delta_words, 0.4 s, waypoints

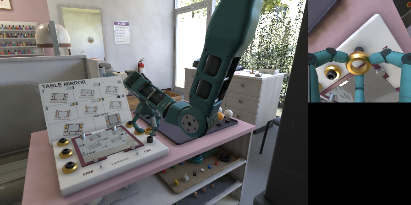R -29 353 677, 0 100 0, -61 0 -79, 43, tips 0 -32 138, 25 14 136, -25 14 137. Base. Camera 427, -1 30 95, 100 2 0

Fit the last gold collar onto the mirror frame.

R down 31 ccw 1 close 15t500505498i495496497m505496497 B500500500
